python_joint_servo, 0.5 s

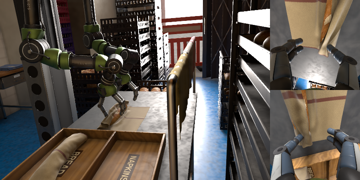R joints -17 -15 97 9 -110 18, 310 -142 66, 18 0 -98, 98 0 18, 66, tips 0 -42 146, 12 41 147, -12 41 147. L joints -32 -9 92 16 -108 33, 316 55 67, 17 -1 -99, -99 0 -17, 65, tips 0 42 145, 12 -40 146, -12 -40 147. Torso joints 836. Base. Camera 717 -1063 470, -29 91 -29, 96 28 -8
right.servo_j([-0.298, -0.267, 1.691, 0.155, -1.920, 0.318])
right.gripper.move(0.066)
right.move_thumb(0.000, -0.042, 0.146)
right.move_index(0.012, 0.041, 0.147)
right.move_middle(-0.012, 0.041, 0.147)
left.servo_j([-0.552, -0.158, 1.599, 0.286, -1.883, 0.579])
left.gripper.move(0.065)
left.move_thumb(0.000, 0.042, 0.145)
left.move_index(0.012, -0.040, 0.146)
left.move_middle(-0.012, -0.040, 0.147)
torso.move(0.836)
base.move(0.000, 0.000, 0.000)

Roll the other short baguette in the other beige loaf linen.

right.servo_j([-0.262, -0.173, 1.607, 0.146, -1.959, 0.284])
right.move_middle(-0.012, 0.041, 0.146)
left.servo_j([-0.499, -0.073, 1.512, 0.276, -1.921, 0.531])
left.move_index(0.012, -0.041, 0.146)
left.move_middle(-0.012, -0.041, 0.147)
